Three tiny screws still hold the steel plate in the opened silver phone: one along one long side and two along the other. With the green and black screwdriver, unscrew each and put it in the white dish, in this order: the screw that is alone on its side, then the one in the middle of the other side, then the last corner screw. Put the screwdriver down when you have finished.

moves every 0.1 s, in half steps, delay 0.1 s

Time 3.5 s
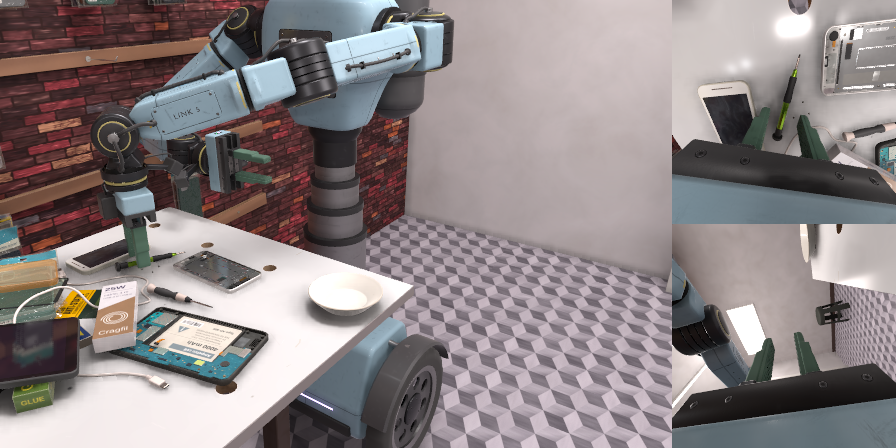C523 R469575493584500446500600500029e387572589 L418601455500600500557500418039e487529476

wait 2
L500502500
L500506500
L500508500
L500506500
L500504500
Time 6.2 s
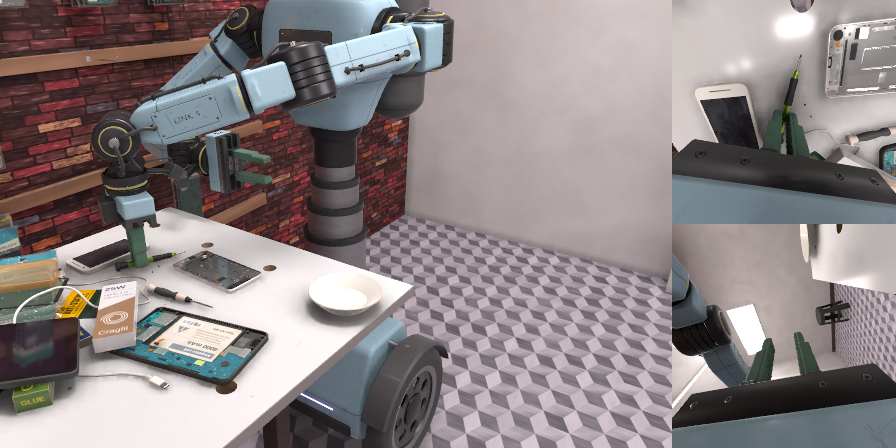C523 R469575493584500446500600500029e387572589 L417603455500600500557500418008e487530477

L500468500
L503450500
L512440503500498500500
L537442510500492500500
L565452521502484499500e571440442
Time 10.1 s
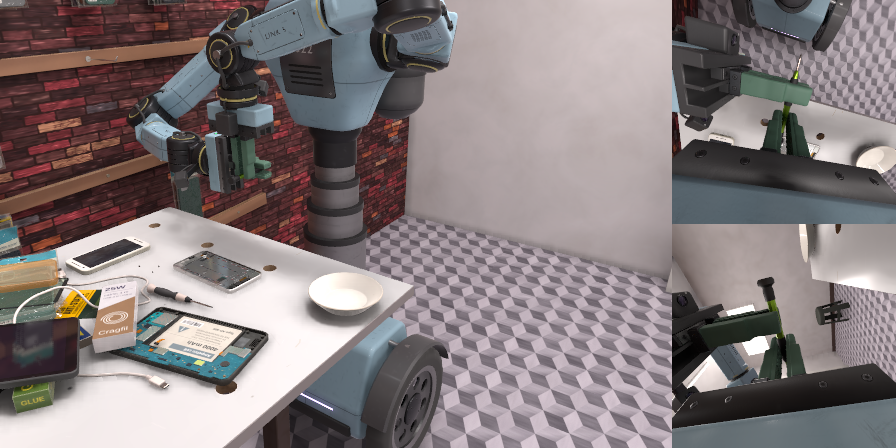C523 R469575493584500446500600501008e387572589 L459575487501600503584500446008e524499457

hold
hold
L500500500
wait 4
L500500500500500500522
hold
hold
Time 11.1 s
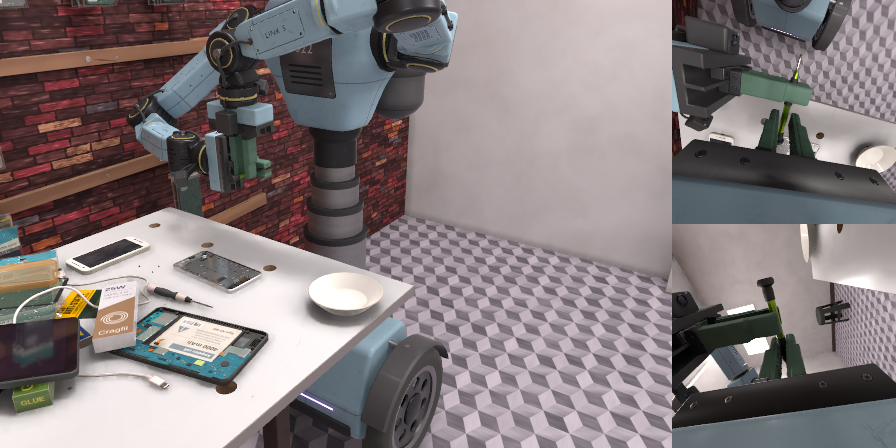C523 R469575493584500446500600500008e387572589 L459575487501600502584500446022e524499457

hold
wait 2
R500500500492500506500 L501500502
R500500500472500519500 L504496505
R500498500449500533500 L506486508
R500500500429500545500 L508474511496500501500
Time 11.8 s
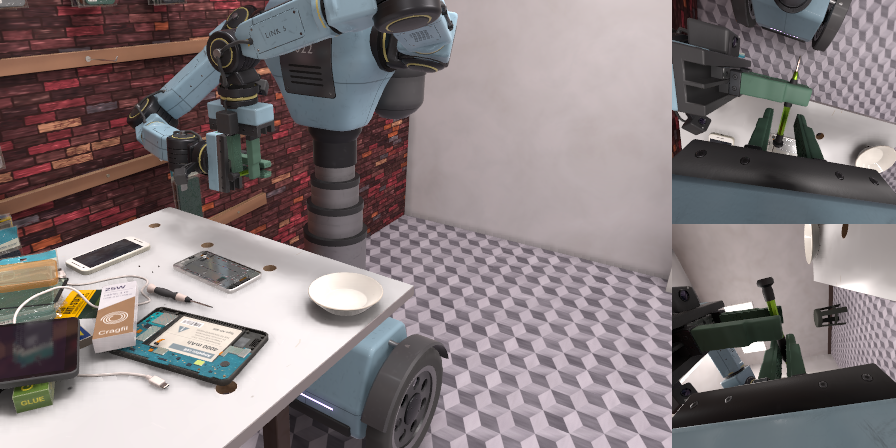C523 R469575493584500446494599491008e387573589 L459575488501600502584500446030e524498457

R500500500415500553500 L513470518494500502500
R500500500410500557500 L516476525
R500500500413502554500 L517488527
R502500499415502553500 L515498524
R500500500424500549500 L512504519
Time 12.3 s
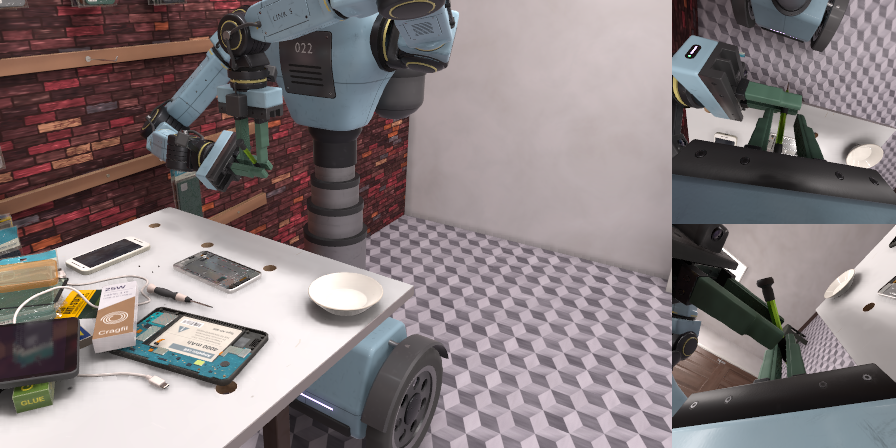C523 R469575493584500446455554429008e394580592 L463569493500600499584500446030e526494458

R500500500440500540500 L508508514
R500500500457500527500 L504510509
R500500500480500513500 L502510503
hold
R500500500
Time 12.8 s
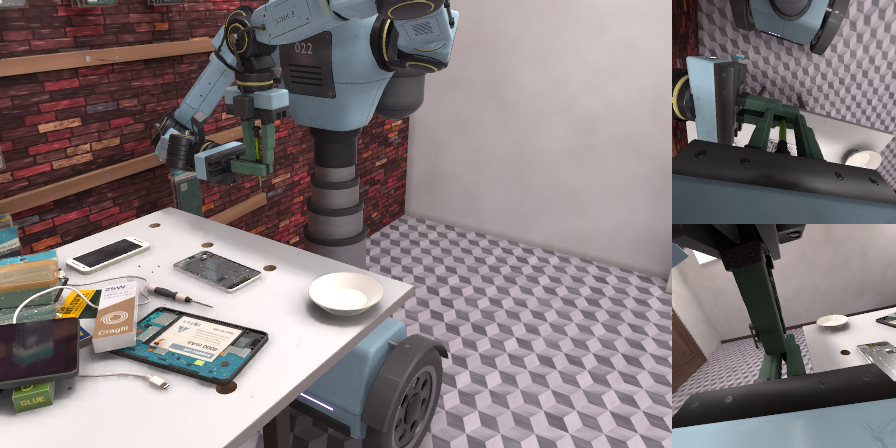C523 R469575493584500446446500416008e398584593 L465571496500600499584500446030e525494458

hold
hold
L500502500
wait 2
R500500500
hold
L500500500
R500500500
hold
L499498498
L496494495
L496492495
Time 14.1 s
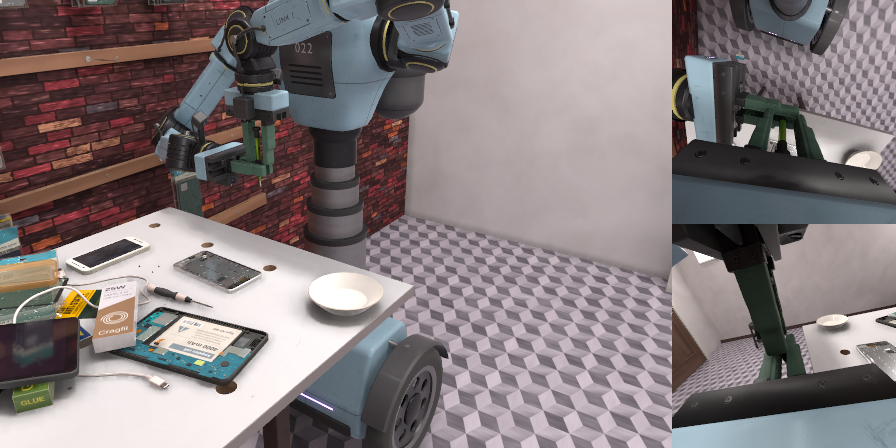C523 R469575493584500446446500416008e398584593 L465571496500600500584500446030e525494458

hold
hold
hold
L500500500500500500470
hold
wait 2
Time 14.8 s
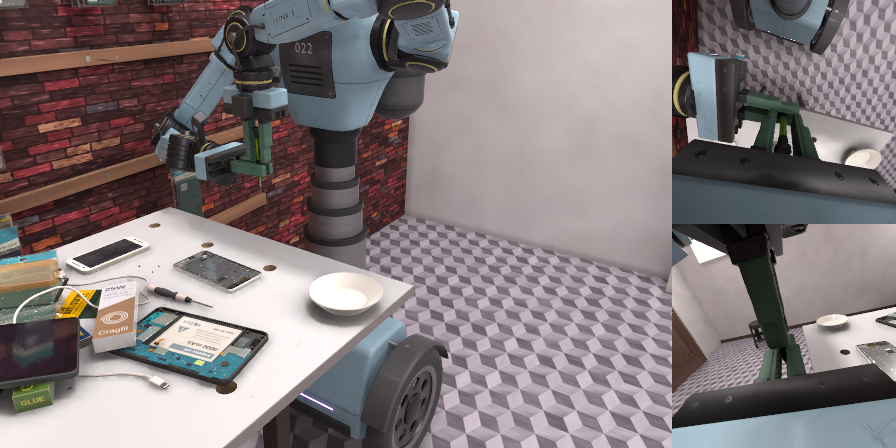C523 R469575493584500446446500416008e398584593 L464570496500600500584500446015e526494458

hold
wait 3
R500500500500500500520
hold
hold
hold
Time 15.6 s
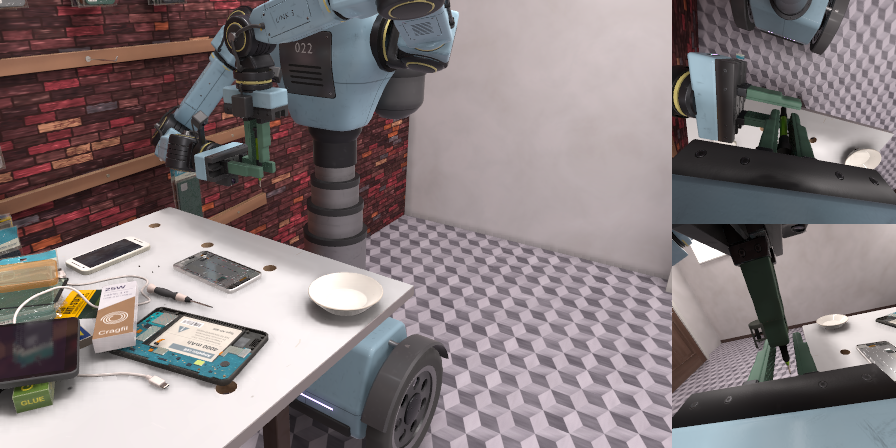C523 R469575493584500446446500416028e398584593 L464570496500600499584500446014e526494458

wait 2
L505498496
L516498488
L525496477500506500500
L528496464500516500500e546500491
L515498449501536502500e540510490
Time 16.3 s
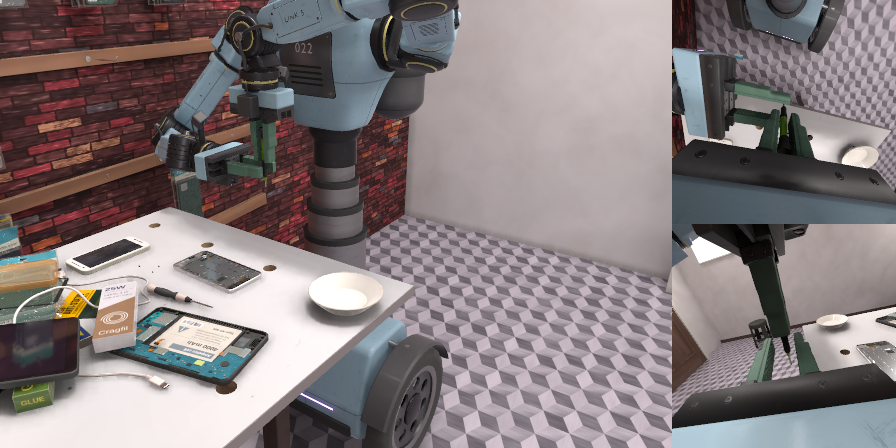C523 R469575493584500446446500416028e398584593 L468569492500600500582500443014e530494457

L487500435501568502500e520520490
L462508426500594500500e491530492
L445518429500604500500e472536493
L437524435498606501500e456538498
L431528437498610501500e447538502
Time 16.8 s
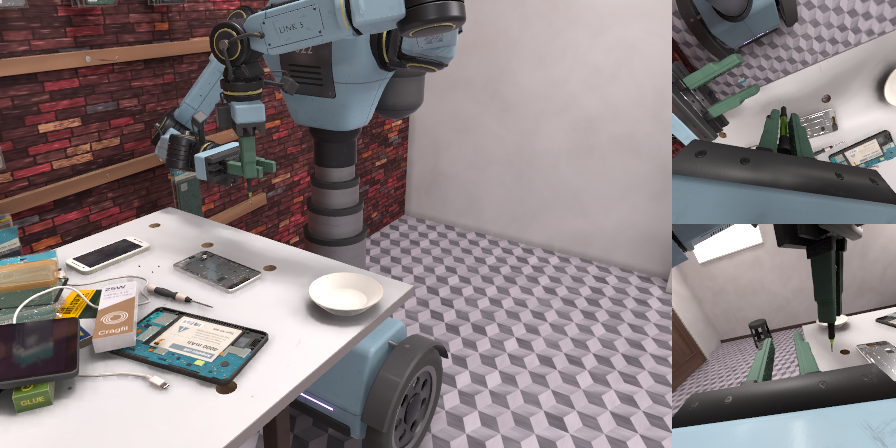C523 R469575493584500446446500416028e398584593 L461572475500600501523501403014e532500455

L433530443498604501500e446538505
L440530452500592503500e450534507
L455530463500570503500
L475532479498536501500
L490530493
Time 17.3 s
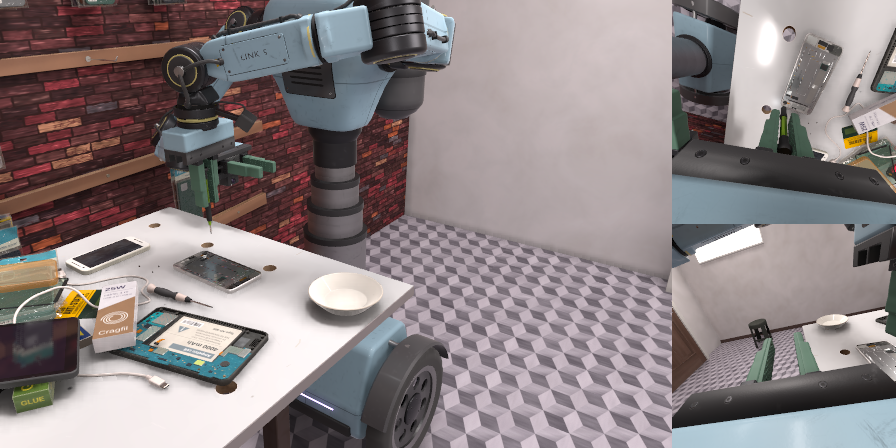C523 R469575493584500446446500416028e398584593 L446579462501600501447501415014e520510456

L498522501
L501514502
L500508500
hold
hold
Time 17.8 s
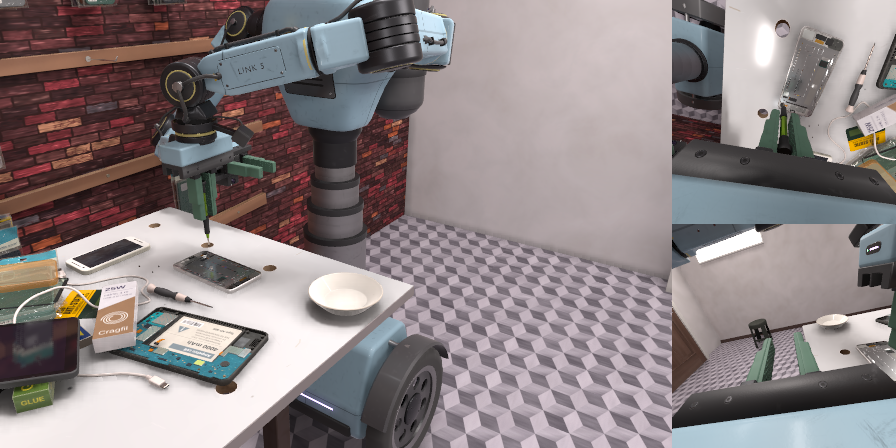C523 R469575493584500446446500416028e398584593 L445584461501600500445500416014e518513456

L500500500501544502500
L500502500501588502500e502504499
L500504500500606500500
L498502501498606501500
L500502500500606503500e502504499
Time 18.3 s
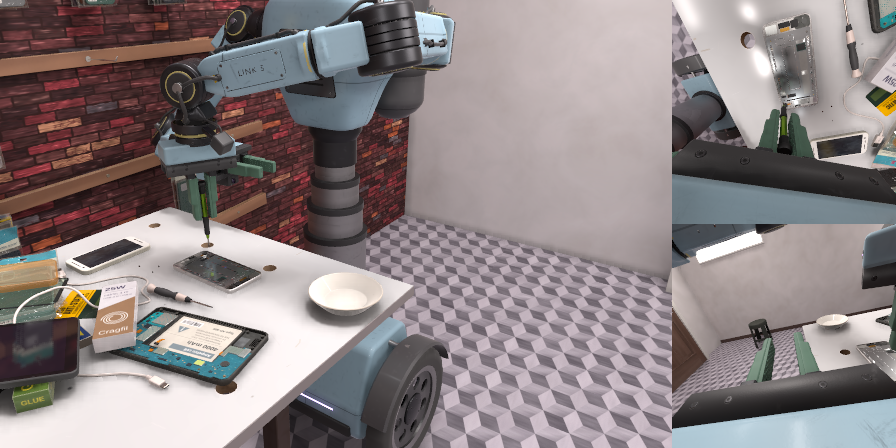C523 R469575493584500446446501416028e398584593 L445584461501600500407501463014e518514456

L500502500501606502500
L500502500501606502500
L499502498500606503500e502504499
L502504499498606501500
L500502500498606501500
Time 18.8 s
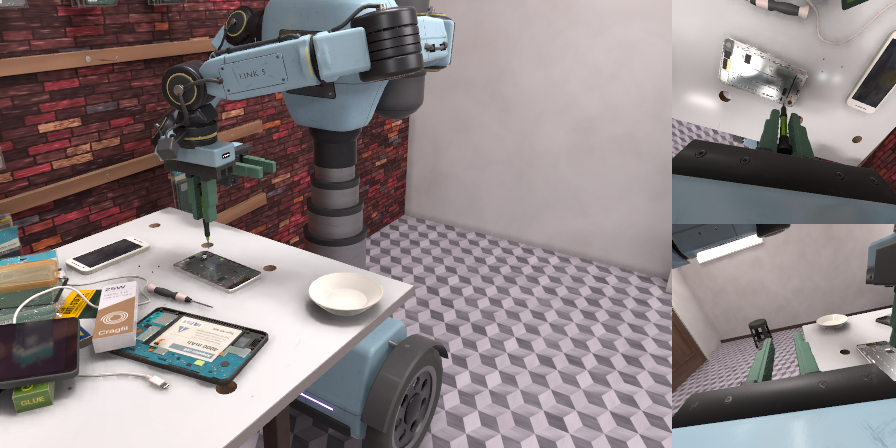C523 R469575493584500446446500416028e398584593 L445585461500600500417500557014e519516456

L498504501500606500500
L499502498500600500500e500504500
L500502500500564500500
hold
hold
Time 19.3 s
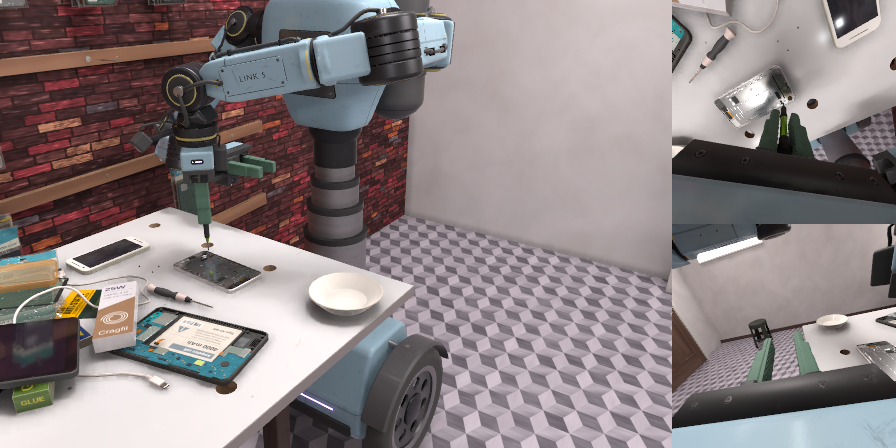C523 R469575493584500446446500416028e398584593 L445586461500600499481501598014e519518456

hold
L498504501
L500508503
L500508503
hold
hold
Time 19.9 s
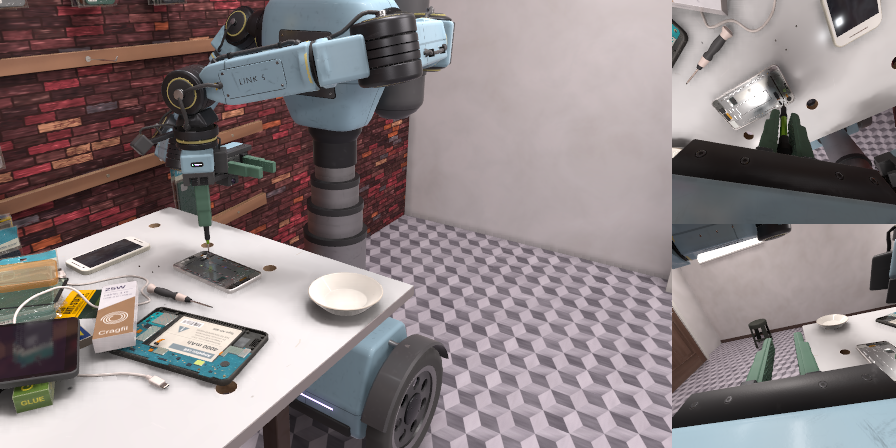C523 R469575493584500446446500416028e398584593 L445587462500600499480501598014e519518456

L500500500500502500500
hold
hold
hold
L500504500
L500506500
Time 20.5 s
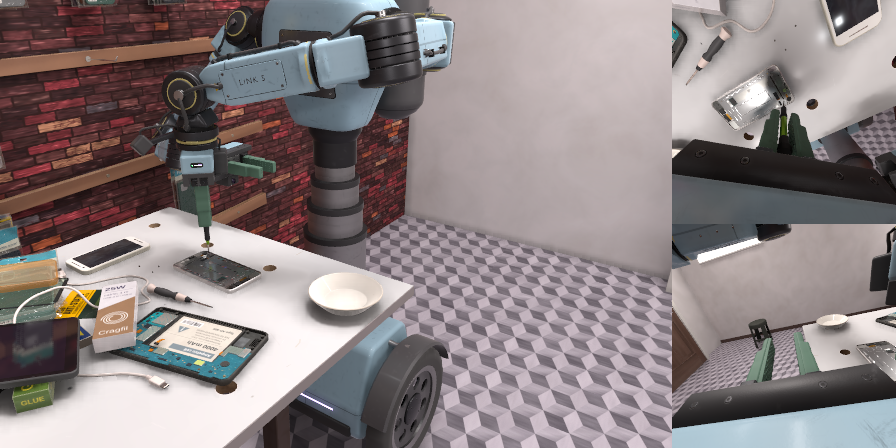C523 R469575493584500446446500416028e398584593 L445587462500600499481501598014e519519456

L500508500
hold
L500506500
hold
L500504500
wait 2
L500504500500478500500
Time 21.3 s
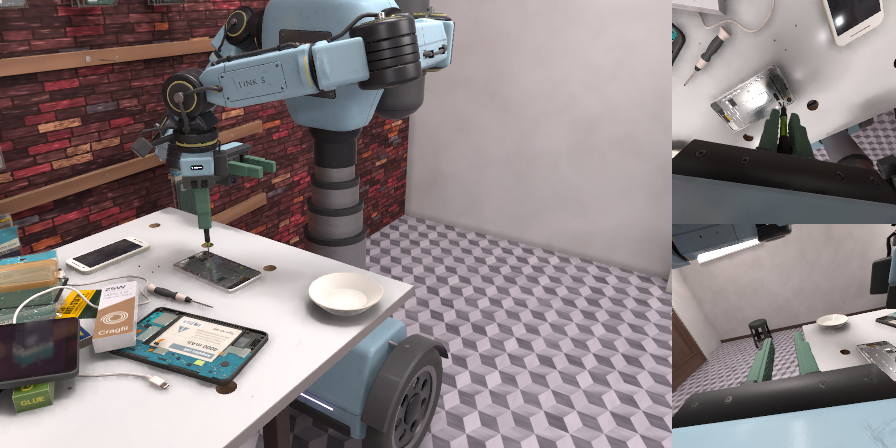C523 R469575493584500446446500416028e398584593 L445588462500600499481501598014e518519456

L500504500500440500500
L502504499500414500500
L502504499502404499500
L502504499502404499500
L500504500500404497500
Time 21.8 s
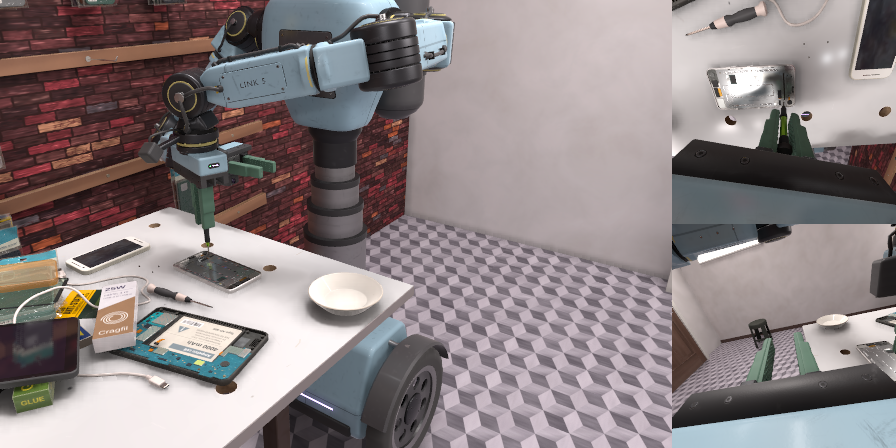C523 R469575493584500446446500416028e398584593 L445588461500600500433500574014e519520455

L500504500499404498500
L500504500499404498500
L502504499500404500500
L502504499500402500500
L502504499502402499500
